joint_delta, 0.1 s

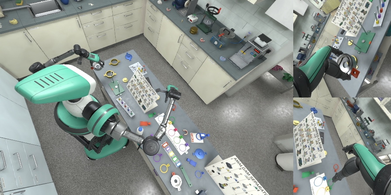R joints 41 82 -16 102 93 -77 -7, 465 -401 332, 0 0 -100, 92 39 0, 96, tips 15 -12 123, 21 106 124, 4 106 125, -13 107 122, -28 104 102. L joints -7 68 17 129 82 -70 -23, 392 280 214, 12 9 -99, -62 79 -1, 79, tips 15 0 126, 24 -95 127, 6 -93 125, -10 -43 56, -22 -42 51. Torso joints 331. Base. Camera -76 -483 1214, 42 19 -88, 58 -81 10

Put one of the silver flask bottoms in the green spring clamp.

R500500500499500500499500t500500500i500500500r500500500l500500500 L637595403559547518625485t500484501i499504501m500513499r500500500l501501501 B500500500
